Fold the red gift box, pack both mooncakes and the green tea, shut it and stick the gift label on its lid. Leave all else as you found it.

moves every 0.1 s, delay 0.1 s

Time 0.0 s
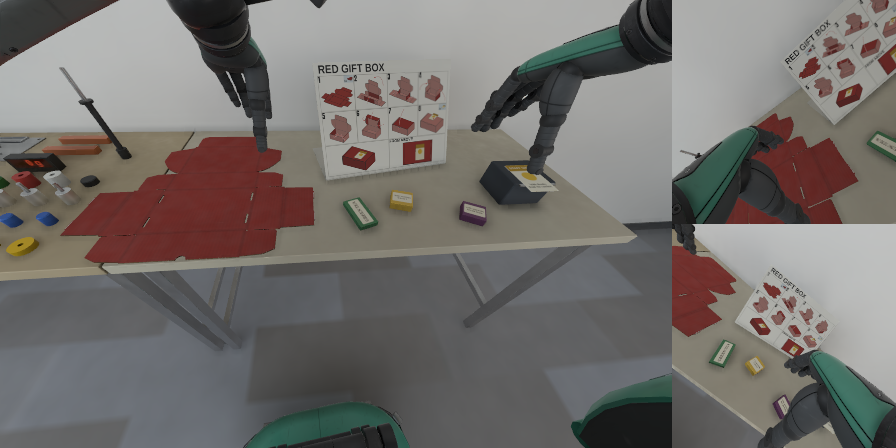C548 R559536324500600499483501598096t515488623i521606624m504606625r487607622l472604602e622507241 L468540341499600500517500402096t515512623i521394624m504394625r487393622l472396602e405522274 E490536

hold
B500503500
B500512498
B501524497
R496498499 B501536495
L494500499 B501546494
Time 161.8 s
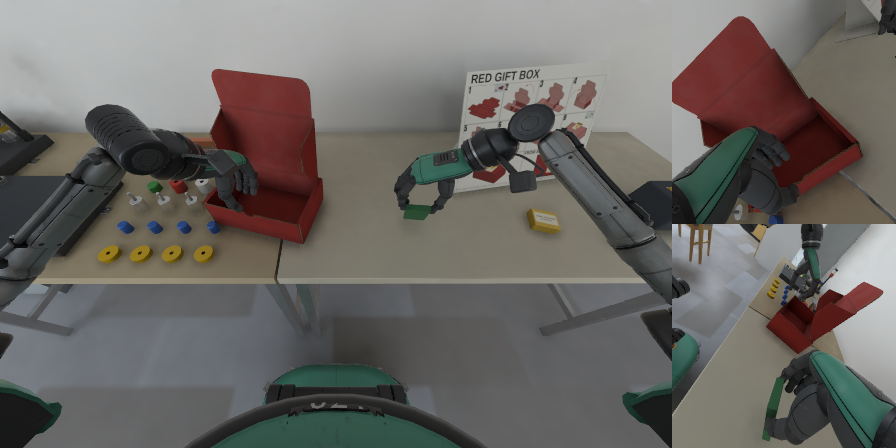C553 R546589332496600502403495522043t516510624i521571626m504566624r488569621l473590609e607566259 L449583331500600500473500404035t515478624i521428625m504429625r488427622l473426609e387568252 E500545

R548501522
R549501524
R549501525
R541500521500499500500
R522500512
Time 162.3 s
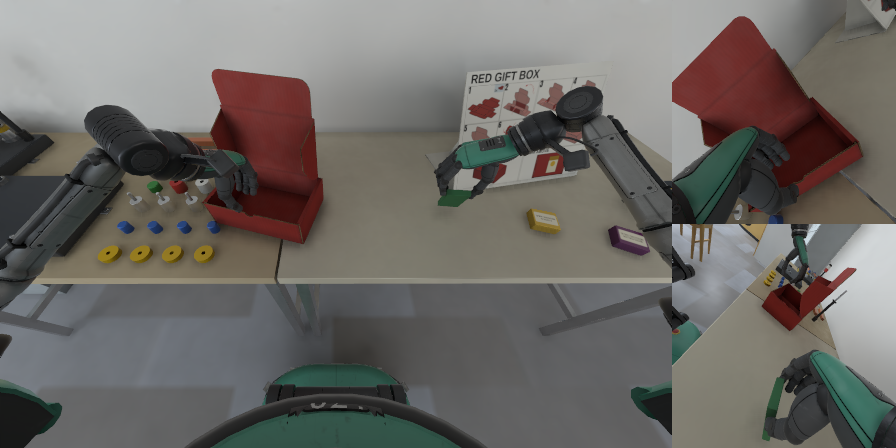C553 R571590344495600502403495522043t516510624i521571626m504566624r488569621l473590609e608562262 L449583330500600500473500404035t515478624i521428625m504429625r488427622l473426609e386568252 E500545

hold
hold
hold
R500509497500501500500
R500518494499501501500 L500502501
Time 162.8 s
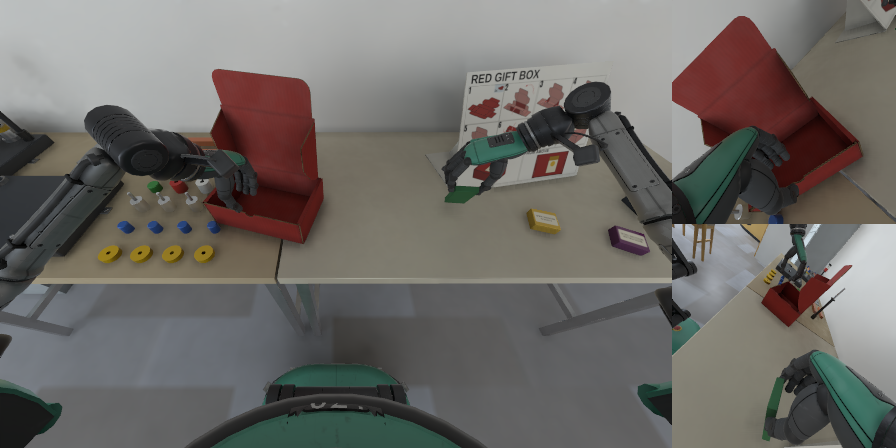C553 R573591345496600502403495522043t516510624i521571626m504566624r488569621l473590609e608562262 L449583330500600500473500404035t515478624i521428625m504429625r488427622l473426609e387568252 E500545

R500520490 L501512501
R499515488 L502522502
R498512485 L501525501
R498511484 L500522500
R498513485t500512499r500499500 L500519500
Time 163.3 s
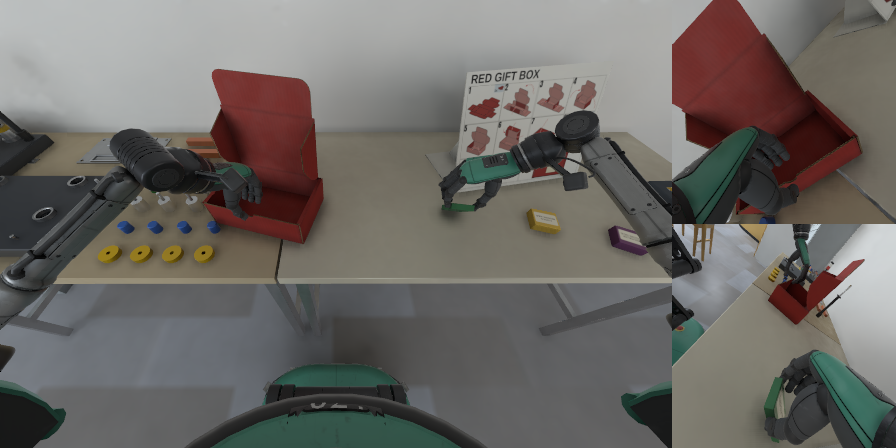C553 R572599338495600502403495522043t516511624i522571626m504566624r488569621l473590609e610565255 L450592331500600500472500404035t515478624i521428625m504429625r488427622l473426609e387571249 E500545

R499514486 L500517500
R498515488 L500514500
R499514490i499488497m500501501r500499500 L500510500
R499513492 L500506500
R499512493t502512499m500499500
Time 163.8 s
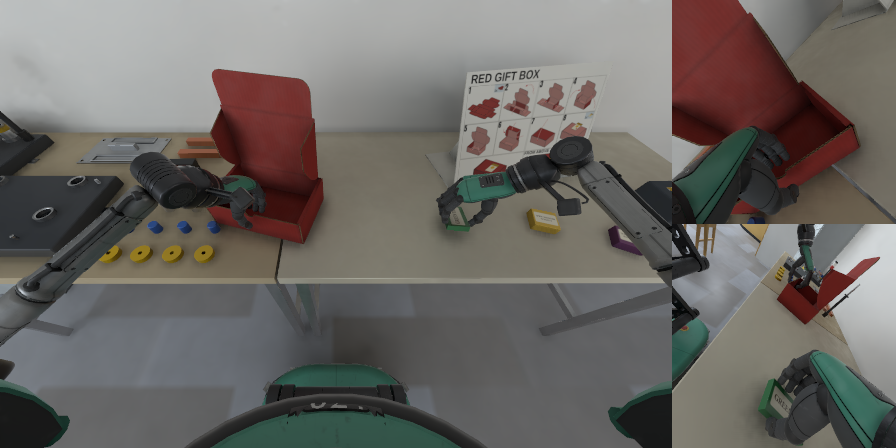C553 R571606332495600501403495522030t516519624i521561623m504567624r488567621l473590609e612566249 L450599331500600500472500404035t515478624i521428625m504429625r488427622l473426609e387572247 E500545

R499510494t500508499i500498500m500496500r500499500
R500509496t499499501i500505503m500500501r500498500l500498500
R500505498t499501501i500502502m500497501r500496500l500495500
Rt499502501i500499501m500496500r500496500l500495500
Ri500496500m500495500r500496500l500495500
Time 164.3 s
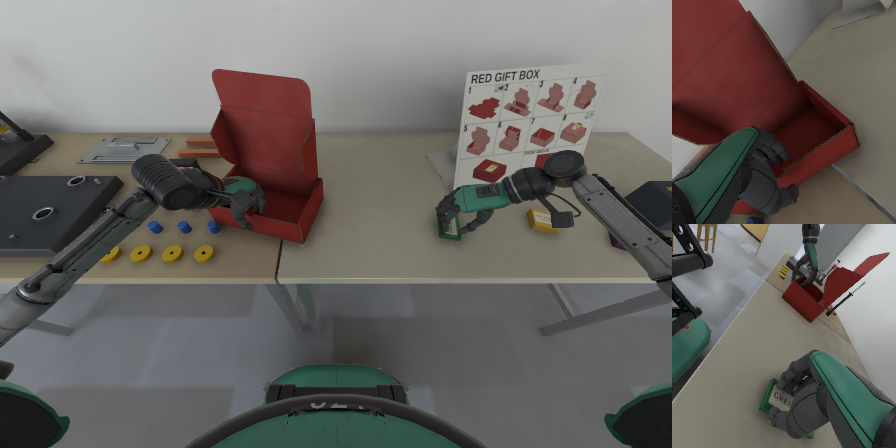C553 R571610331495600501403495522024t515524624i521561625m504563625r488564621l473585609e612567247 L449599331500600500473500404035t515478624i521428625m504429625r488427622l473426609e387572247 E500545

R500497500t500496500i500512500m500511500r500511500l500491500
R500491500t500488500i500519500m500518500r500517500l500498500
R500490500t500483500i500523500m500521500r500516500l500506500 L501499499
R500494500t500483500i500519500m500518500r500518500l500513499
Rt500488500i500513500m500513500r500514500l500510498
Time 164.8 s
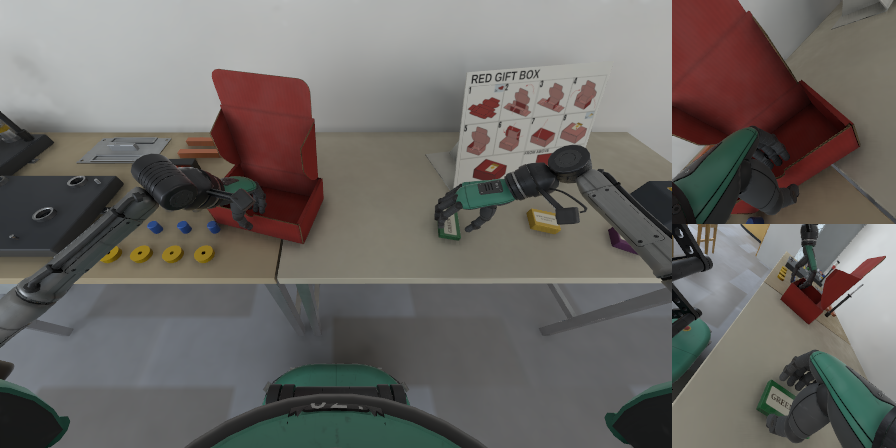C553 R571607331495600501403495522061t515509624i521585626m504584625r488583622l473588609e613566247 L450599331500600500473500404035t515478624i521428625m504429625r488427622l473426609e387572247 E500545

Rl500505499 L500500500
hold
hold
Lt500496500i500505500m500504500r500505500l500505500
hold
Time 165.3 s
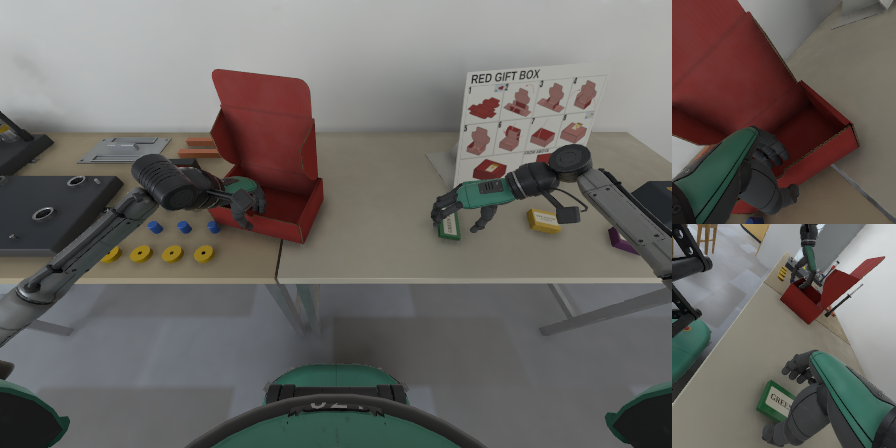C553 R571607331495600501403495522074t515502624i521591625m504591625r488592622l473593608e613566247 L450599331500600500473500404033t515477624i521429625m504430625r488429622l473427609e387572247 E500545

Lt500496500i500505500m500505500r500505500l500505500
Lt500496500i500505500m500504500r500505500l500505500
Li500505500m500504500r500505500l500505500
Lt500496500i500505500m500505500r500505500l500505500
Lt500496500i500505500m500505500r500505500l500505500
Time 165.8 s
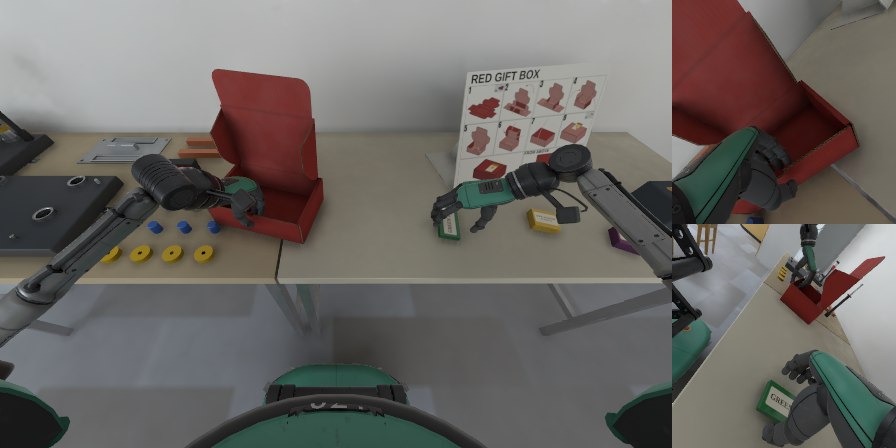C553 R571607331495600501403495522075t515502624i521591625m504591625r488592622l473593608e613566247 L450599331500600500473500404019t515471624i521438625m504437625r488437622l473435609e387572247 E500545

Lt500496500i500505500m500505500r500505500l500505500
Lt500496500i500505500m500505500r500505500l500505500
Lt500496500i500505500m500505500r500505500l500505500
Lt500496500i500506500m500505500r500505500l500505500
Lt500496500i500506500m500505500r500505500l500505500
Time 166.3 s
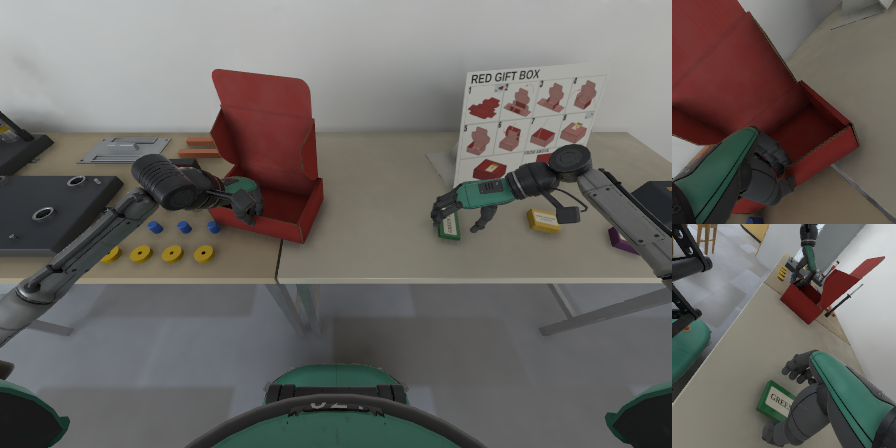C553 R571607331495600501403495522075t515502624i521591625m504591625r488592622l473593608e613566247 L450599331500600500473500404005t515465624i521446626m504445625r488445622l473443609e387572247 E500545

Lt500496500m500505500r500504500
Lt500499500i500502499m500501500r500503500l500503500
L500500500t501492498i500506498m500501499r500505500l500505500
Lt501484494i499508496m500503498
Lt502477490i499510495m500504497r500504498
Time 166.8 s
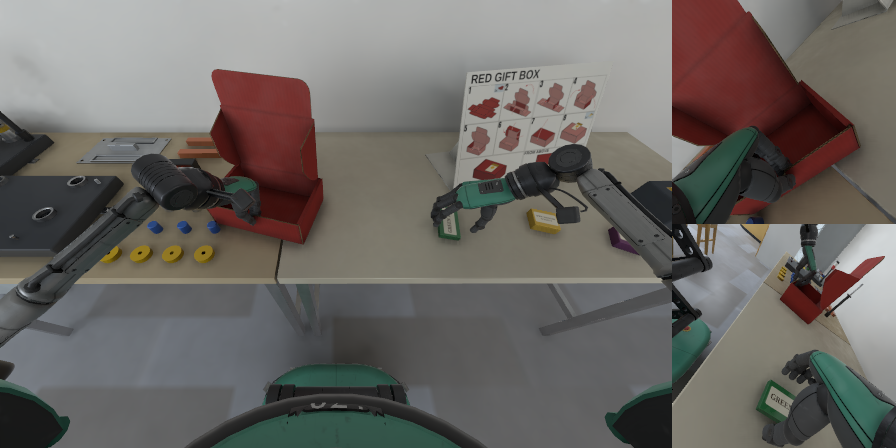C553 R571607331495600501403495522075t515502624i521591625m504591625r488592622l473593608e613566247 L450599331500600500472500404000t515464625i521451625m504449625r487450623l472450610e387572247 E500545

Lt502478491i499509496r501504498
Lt502477491i499510496m501504499r501504498
L505500500l500501499
L513500499
L520500498
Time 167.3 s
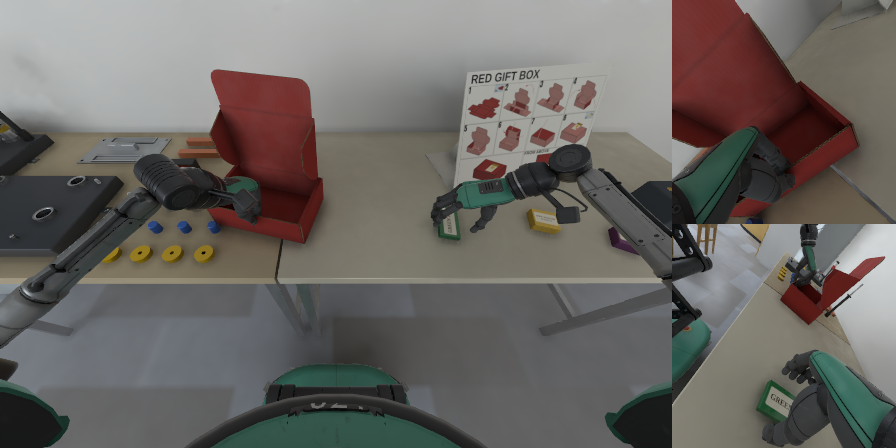C553 R571607331495600501403495522075t515502624i521591625m504591625r488592622l473593608e613566247 L452599331500600500473500404000t515463624i521451625m505450625r487451622l472451609e388573248 E500545

L524500496
L526500495
L526500493
L527500492500499500500
L528500491500497500500
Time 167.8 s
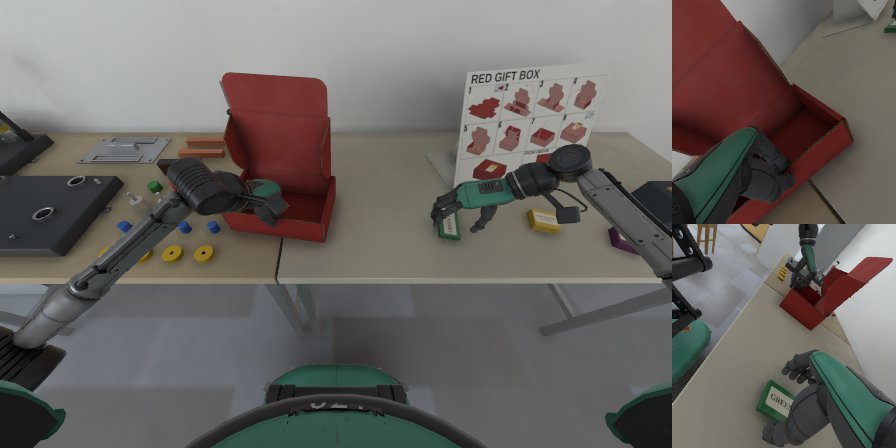C553 R571607331495600501403495522075t515502624i521591625m504591625r488592622l473593608e613566247 L465599328500600500473500404000t515463624i521450625m505451624r488453621l473452609e396579253 E500545

L530500490500496500500
L531500489500495500500
L532500488500494500500
L533500488500494500500
L534500487500493500500
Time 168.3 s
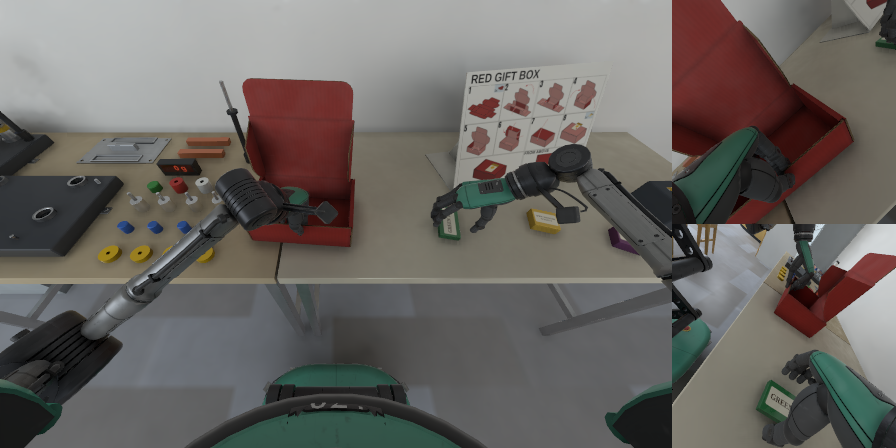C553 R571607331495600501403495522075t515502624i521591625m504591625r488592622l473593608e613566247 L481599323500600500483500402000t516463624i521450625m505451624r488453621l473452609e409585259 E500545

L535500485500491500500
L536500484500491500500
L538500483500490500500
L530499486500492500500
L515499492
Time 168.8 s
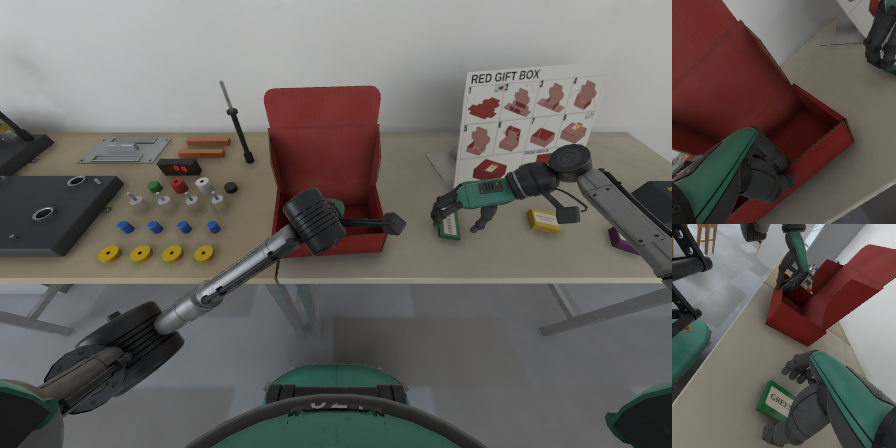C553 R571607331495600501403495522075t515502624i521591625m504591625r488592622l473593608e613566247 L499599315500600501499501400000t516463624i521450625m505451624r488453621l473452609e427590263 E500545

L503500498
hold
hold
hold
R499502508499499497500 L497500500499503500500e492497502
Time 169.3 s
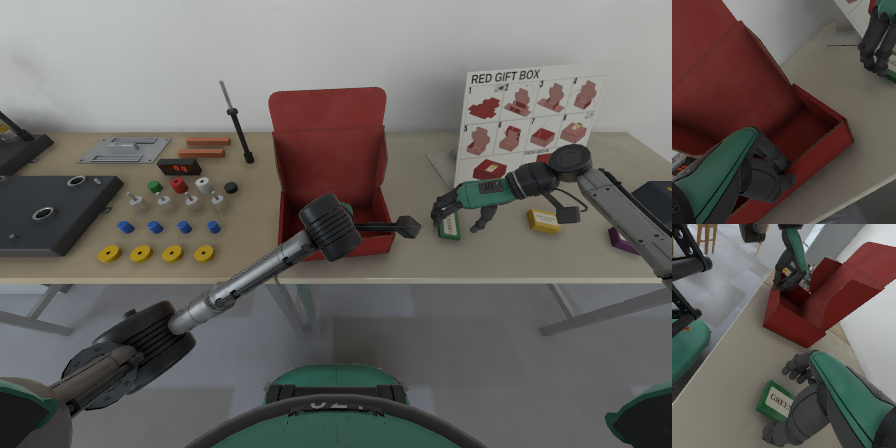C553 R571607331495600501403495522075t515502624i521591625m504591625r488592622l473593608e613566247 L500599314500600501500501400000t516463624i521450625m505451625r488453621l473452609e428590264 E500545

R498505515499498495500 L493500500499507500500e486496500
R497507513499498496500 L490500500500509500500
R498509505 L491500499500509500500
R499511500 L495500498
R500511499 L498500499500502500500
